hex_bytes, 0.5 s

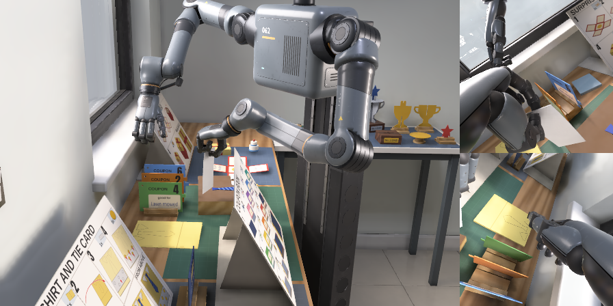R -240 464 1524, 5 97 26, -19 26 -95, 0, tips 67 95 79, 27 81 104, 6 85 111, -16 79 106. L -62 505 1463, -16 96 23, 94 22 -26, 0, tips 17 -38 108, 24 -50 108, 6 -45 64, -13 -42 57. Base. Camera 717, 0 32 95, 100 -1 0

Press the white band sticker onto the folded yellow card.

800800800800800800FFF8008008008008008008008008008008008005E78076C46287DEBF8FF780C8027F88008008008008017F37FF7F47F4800800800
